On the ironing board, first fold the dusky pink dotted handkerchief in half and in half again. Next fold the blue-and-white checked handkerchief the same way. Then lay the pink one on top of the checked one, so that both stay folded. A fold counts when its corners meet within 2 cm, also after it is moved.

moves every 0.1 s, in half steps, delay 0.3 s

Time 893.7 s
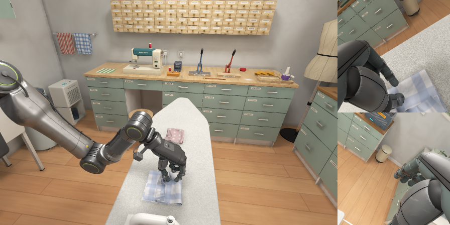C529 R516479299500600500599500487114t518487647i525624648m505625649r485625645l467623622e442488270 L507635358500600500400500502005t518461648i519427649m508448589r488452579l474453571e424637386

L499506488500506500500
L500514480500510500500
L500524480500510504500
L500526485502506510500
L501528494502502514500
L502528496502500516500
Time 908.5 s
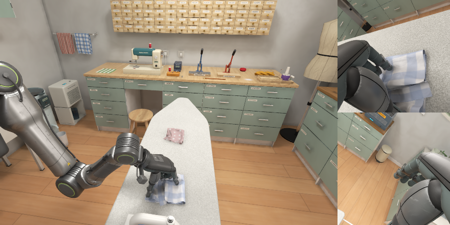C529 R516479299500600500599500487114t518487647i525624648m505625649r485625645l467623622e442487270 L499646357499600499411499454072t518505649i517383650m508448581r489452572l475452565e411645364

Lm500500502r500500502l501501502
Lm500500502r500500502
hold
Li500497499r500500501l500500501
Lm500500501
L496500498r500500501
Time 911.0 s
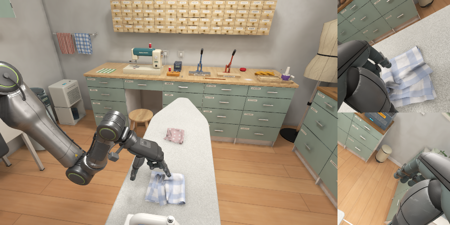C529 R516479299500600500599500487114t518487647i525624648m505625649r485625645l467623622e442487270 L487633360500600500401500487081t518511647i518377648m507448588r488452578l474453571e413644378

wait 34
L502498496t500495501i500504501
L505498493500502500500t500492501i500507501
L509500491t500490501i500510501
L509500489t500490500i500510500
L510500487501502498500t500490500i500510500
L510500487501502498500t500490500i500510500
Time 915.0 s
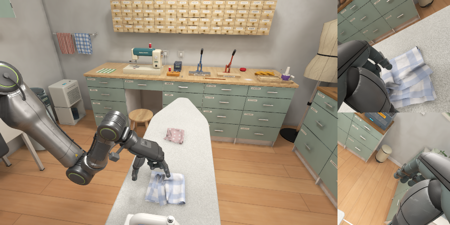C529 R516479299500600500599500487114t518487647i525624648m505625649r485625645l467623622e442487270 L488633359500600500401500487071t518505648i518384649m507448588r488452578l474453571e413644378

L509500489501504498500t500490500i500510500
L509500489t500490500i500510500
L509500489t500491500i500510500
L509500489500502500500t500491500i500510500
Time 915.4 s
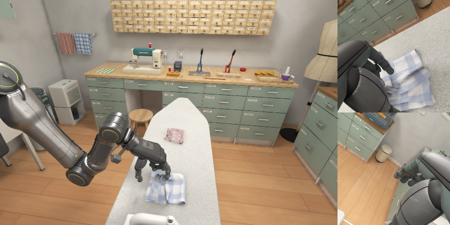C529 R516479299500600500599500487114t518487647i525624648m505625649r485625645l467623622e442487270 L490633358500600500401500488051t518492648i518398650m507448588r488452578l474453571e414644376

L509500489500502500500t500491500i500510500
L510500487t500490500
L512500488500504500500t500490500i500506500
L512500488t500496500i500506500
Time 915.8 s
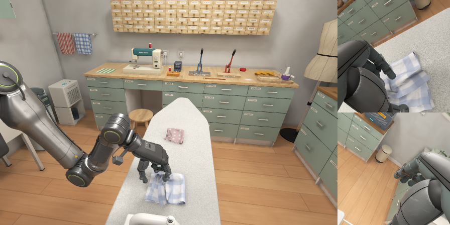C529 R516479299500600500599500487114t518487647i525624648m505625649r485625645l467623622e442487270 L492633356500600500401500490033t518480648i518411650m507448588r488452578l474453571e415643375

L511500490t500496500
L509500489500502500500t500496499i500506499m500500499l501500499
L509500489t500498500i500501500m499500500l501500500
L509500489500502500500m500500501
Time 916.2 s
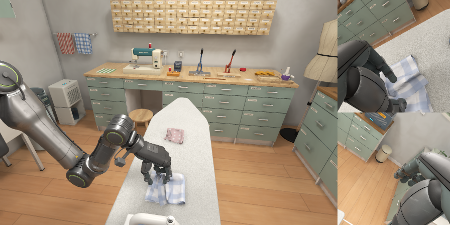C529 R516479299500600500599500487114t518487647i525624648m505625649r485625645l467623622e442487270 L494634355500600500400500491019t518471648i518419650m508448588r488452578l474453571e416643374

L509500489500504500500t500501500m500500501
L509500489
L509500489
L511500490499502497500
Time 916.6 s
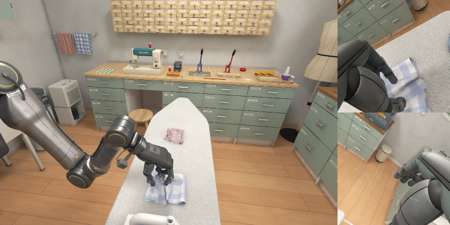C529 R516479299500600500599500487114t518487647i525624648m505625649r485625645l467623622e442487270 L496634353500600500400500492016t518468648i518421650m507448589r488452578l475454571e417642373

L511500490
L510500487501502498500
L510500487500504500500
L510500487
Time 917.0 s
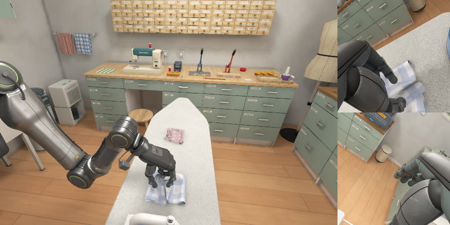C529 R516479299500600500599500487114t518487647i525624648m505625649r485625645l467623622e442487270 L498635352500600500400500494017t518469648i518420650m507448589r488452578l475453571e418642372

L509500489
L509500489500502500500
L509500489
L509502489500504500500
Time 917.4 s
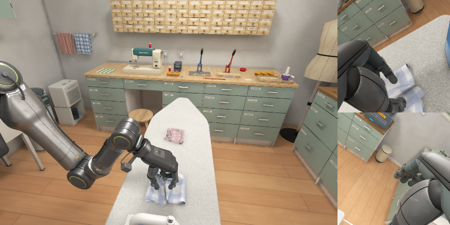C529 R516479299500600500599500487114t518487647i525624648m505625649r485625645l467623622e442487270 L500635350500600500400500496017t518469648i518420650m507448589r488452578l475453571e418641371

L509504489
L509510489
L509518491501502498500
L506526492
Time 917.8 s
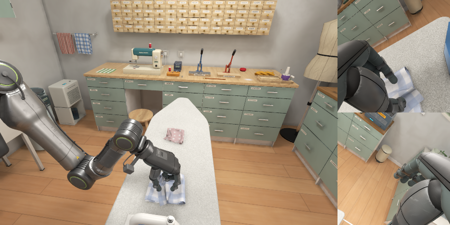C529 R516479299500600500599500487114t518487647i525624648m505625649r485625645l467623622e442487270 L502635349500600500400500497017t518469648i518420650m507448589r488452578l475453571e419641370

L502532495
L499534497
L498534499
L498532499
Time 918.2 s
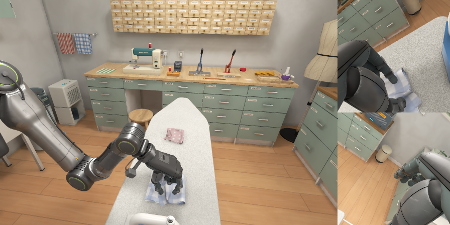C529 R516479299500600500599500487114t518487647i525624648m505625649r485625645l467623622e442487270 L503639348500600500400500498017t518469648i518420650m507448589r488452578l475453571e419641369

L498524499
hold
hold
hold
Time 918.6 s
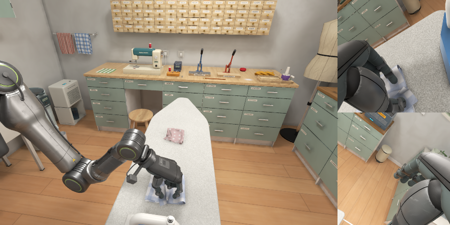C529 R516479299500600500599500487114t518487647i525624648m505625649r485625645l467623622e442487270 L504644348500600500400500498017t518469648i518420650m507448589r488452578l475453571e415643368

hold
L497498497t500496500i500505500
L497500497t500494500i500506500
Li500507500
Lt500495500i501507500
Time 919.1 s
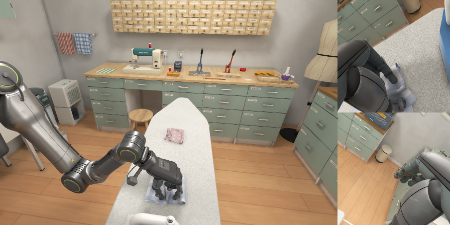C529 R516479299500600500599500487114t518487647i525624648m505625649r485625645l467623622e442487270 L504646348500600500400500498016t518469648i518421650m507448589r488452578l475453571e414644368

Lt500496500i501507500
Lt500495500i501508499
Lt500495500i501508499
Lt500495500i501507500
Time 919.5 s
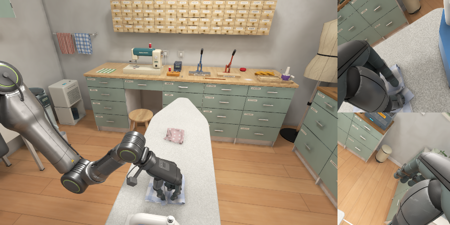C529 R516479299500600500599500487114t518487647i525624648m505625649r485625645l467623622e442487270 L504646347501600500400501498006t518462648i519429650m507448589r488452578l475453571e413644368

L498498499t500495500i501505500
Lt500495500i501505499
Lt500494500i500505499
Lt500493499i500505498
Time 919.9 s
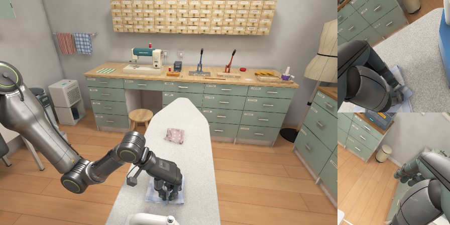C529 R516479299500600500599500487114t518487647i525624648m505625649r485625645l467623622e442487270 L504646347500600500400500498000t518456648i520437650m507448589r488452578l475453571e413644368

Lt500496499i500503499
Lt500489497i501509497m500500499r500500499l500500499
Lt501484495i502514495m500500496r500500496l500500497
L496498498t502480494i503517494l501500497
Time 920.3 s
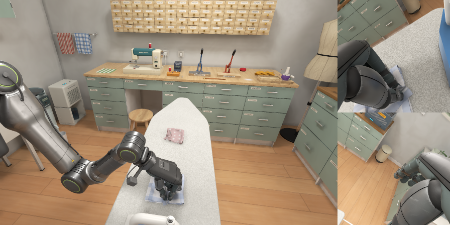C529 R516479299500600500599500487114t518487647i525624648m505625649r485625645l467623622e442487270 L504646348500600500400500498000t518455649i520438650m507448589r488452578l475453571e413644368

L492490499m500500496r500500496l501499497
L487484501500502500500m500500496r500500497l501499497
L479484502500506500500m500500496r500500497l500500497
L472490505500512500500m500500496r500500497l500500497
L467496505500514500500m500500496r500499497l500500497
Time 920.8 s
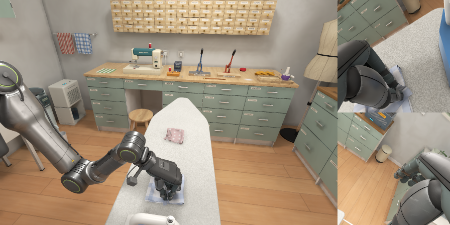C529 R516479299500600500599500487114t518487647i525624648m505625649r485625645l467623622e442487270 L503646348500600500400500498000t518454649i520438650m507448584r489452574l475453568e413644368

L467500505500516500500m500500496r499499497l500499497
L475500502m500500497r499499497
L484500502m500499497l500499498
Lr500498498l500499499
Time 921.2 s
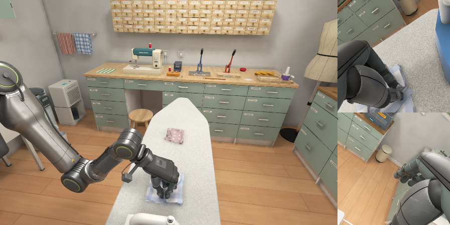C529 R516479299500600500599500487114t518487647i525624648m505625649r485625645l467623622e442487270 L500644348500600500400500503000t518454649i520438650m507448579r489452570l475453564e412644370

Lm500499499l500499499
Lr500498499
hold
L498496499500502500500
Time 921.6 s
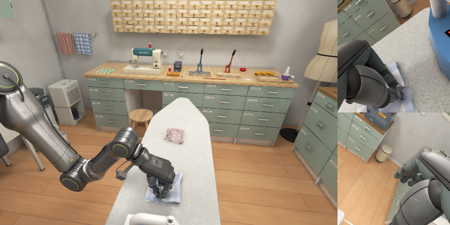C529 R516479299500600500599500487114t518487647i525624648m505625649r485625645l467623622e442487270 L497644349500600500400500507000t518454649i520438650m507447575r488450567l474451561e410645371

L496492500500508500500
L495490502500514500500
L495496502499514502500
L497506501
L498514499501504503500
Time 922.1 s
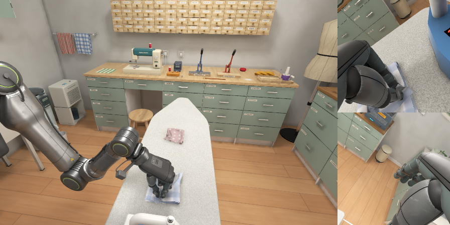C529 R516479299500600500599500487114t518487647i525624648m505625649r485625645l467623622e442487270 L497644349500600500400500509000t518454649i520438650m507447575r488449567l474451561e410645372

L499518497501502503500
hold
hold
L498504499
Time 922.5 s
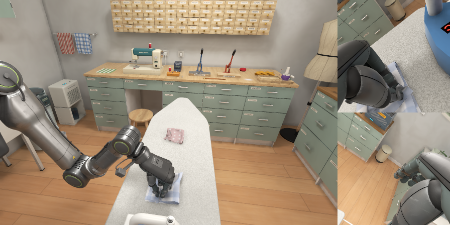C529 R516479299500600500599500487114t518487647i525624648m505625649r485625645l467623622e442487270 L497645349499600500401499515000t518454649i520438650m507447575r488449567l474451561e411645375

hold
hold
L496504500t501485495i502514495m500500501r500500501l500500501
L492504499t500501498i499495500m500501506r500503503l501501504
L489504500t500520500i498479501m500501510r500501506l501503508
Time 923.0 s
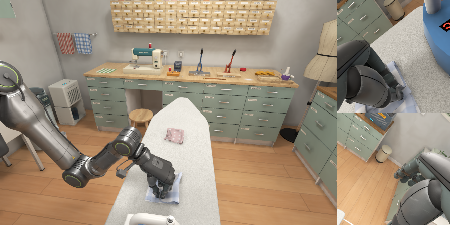C529 R516479299500600500599500487114t518487647i525624648m505625649r485625645l467623622e442487270 L497646349499600500401499515000t518454649i520438650m507447575r488449567l474451561e411645375

L488502501t500523500i498473501m500499509r500502506l501502505
L488504501t501523499i499472499m500500507r500501504
L491504500i499474497m500501504r500500502l500500502
L491504500t500506499i499480497m500501502r500500502
L489502500t500503499r500500502l500500502
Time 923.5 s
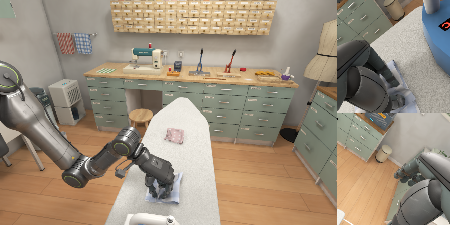C529 R516479299500600500599500487114t518487647i525624648m505625649r485625645l467623622e442487270 L496646349499600500401499515015t518470649i519427650m507447584r488451573l474453567e410645375

L489500500r500500502l501500502
L487500501t500495500i501504501r500500503
Lt500489500i501512502m500500497r500500499l501500499
L487500499t500484499i501517501m500500496r500500496l501500497
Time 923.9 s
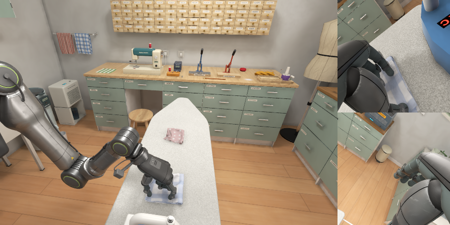C529 R516479299500600500599500487114t518487647i525624648m505625649r485625645l467623622e442487270 L495646350499600500401499515038t518479647i518400647m507448588r488452576l474453569e409646375

L489500500t501488499i501514500m500500496
L487500499t501492499i501510499m500500496r500500497l501499497
L489500500t500497500i500504500m500500496r500500497l501499497
L487500499t500500501i500501501m500500496r500500497
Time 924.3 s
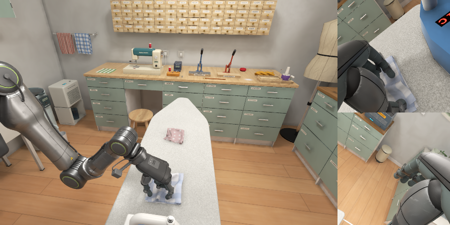C529 R516479299500600500599500487114t518487647i525624648m505625649r485625645l467623622e442487270 L493646350499600500401499515023t518469647i518409648m507448585r488452575l475453569e408646375

L489500500t500502501i500499501m500500496r499499497l500500497
L488500501m500499498l499499498
L488502501i500501500m500500501r500499501l499500500
L489498500i500501500m500500503r500500503l500500502
